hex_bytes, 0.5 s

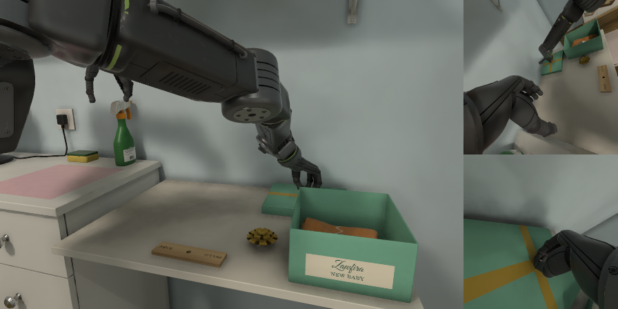R 202 288 771, 8 100 3, 92 -9 38, 0, tips 14 37 102, 17 46 104, 3 51 105, -10 45 102, -23 47 92. L -283 14 676, 0 100 0, -92 0 -38, 59, tips 12 -3 105, 18 -75 106, 3 -75 105, -11 -76 103, -23 -77 91. Base. Camera 326, 0 22 97, 100 2 0

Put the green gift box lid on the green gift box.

7E77FE70D800800800FFF80680D7FF7FA7F4803800800800800800800800800800800800800800800800431800800800800800800800800800800800800800800800800800800
